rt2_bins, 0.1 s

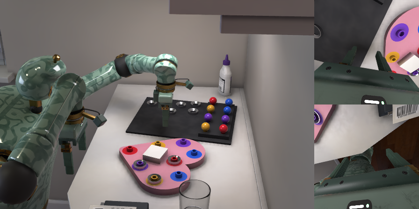R 369 -184 160, 0 0 -100, 0 -100 0, 110. L 580 230 72, 0 1 -100, 4 -100 -1, 57. Base. Camera 713 -1133 808, -11 89 -44, 99 12 -1

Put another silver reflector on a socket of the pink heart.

0 128 128 128 128 128 128 0 128 147 128 128 128 128 123 128 128 128
